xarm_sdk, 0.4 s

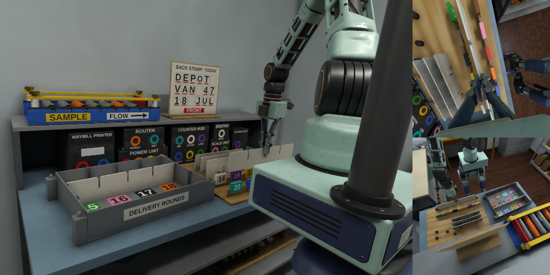R 403 -264 924, 1 0 -100, -100 3 -1, 3. Base. Camera -196 522 1171, 75 -62 -23, -62 -78 9
arm.set_servo_cartesian([402.8, -263.6, 924.2, -179.6, -0.3, -91.5])
arm.set_gripper_position(20)
base.move(0.0, 0.0, 0.0)

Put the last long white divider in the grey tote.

arm.set_servo_cartesian([412.5, -183.9, 945.8, -179.7, -0.4, -90.7])
arm.set_gripper_position(0)
base.move(-0.1, 0.0, 0.0)
